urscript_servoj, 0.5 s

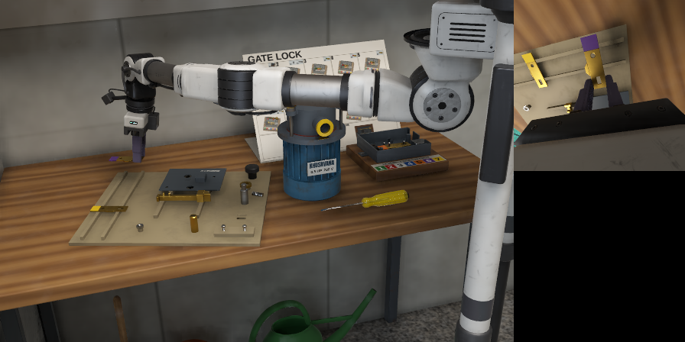R joints -19 92 98 44 89 80 131, 964 -19 89, 14 6 -99, 41 -91 1, 23. Torso joints 666. Base. Camera 10 1050 663, 46 -79 -41, -88 -48 -5
servoj([-0.3350, 1.6007, 1.7075, 0.7674, 1.5613, 1.3946, 2.2799])
rq_move(201)
set_torso([0.666])
set_base([0.000, 0.000, 0.0000])

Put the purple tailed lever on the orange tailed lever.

servoj([-0.3938, 1.7043, 1.6760, 1.2496, 1.5537, 1.4732, 1.8020])
rq_move(254)
set_base([0.000, 0.000, -0.0001])
